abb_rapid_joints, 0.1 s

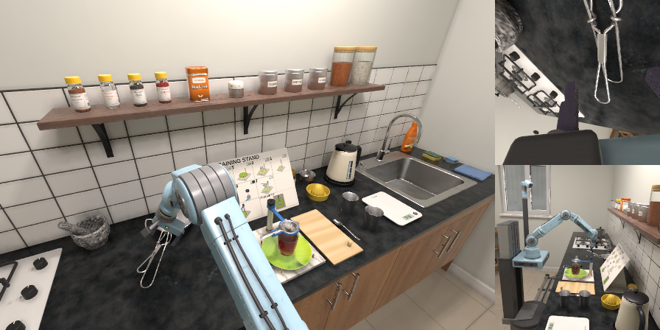R joints -12 47 -5 83 37 48 -8, 694 186 143, 24 49 -84, -45 -71 -55, 72. Torso joints 576. Base. Camera 22 145 731, 79 -38 -48, -43 -90 0
MoveAbsJ [-12.0,46.6,-5.4,82.9,37.3,48.5,-8.2], vmax, fine, tool0;
g_MoveTo 72.0;
Set_torso [576.2];
Set_base [0.0,0.0,0.0];

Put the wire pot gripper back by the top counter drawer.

MoveAbsJ [-21.2,52.5,-17.0,70.1,18.1,63.9,6.0], vmax, fine, tool0;
Set_base [0.0,0.2,0.0];
